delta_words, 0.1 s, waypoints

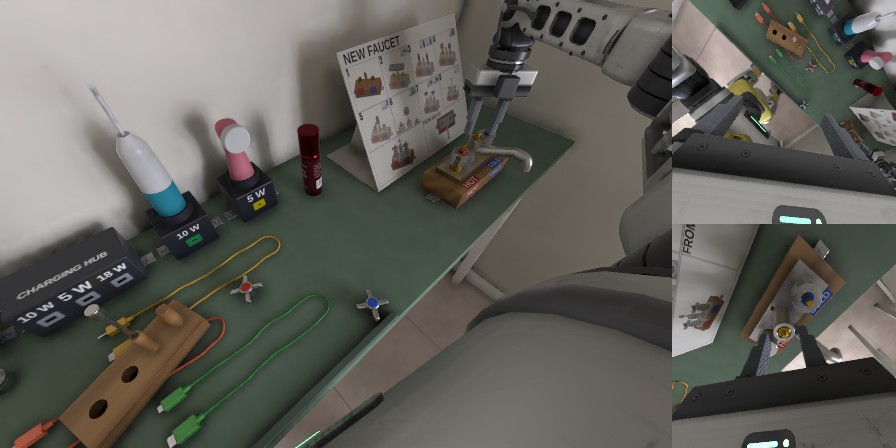R 316 329 546, 0 99 -12, 100 0 -1, 39. L -172 -62 77, 0 100 0, 28 0 96, 110. Base. Head -30 50. Camera 466, 0 77 64, 100 0 0

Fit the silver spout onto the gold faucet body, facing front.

R up 1 near 3 tipaway 6 L right 0 tipaway 0 B500500500 E498498
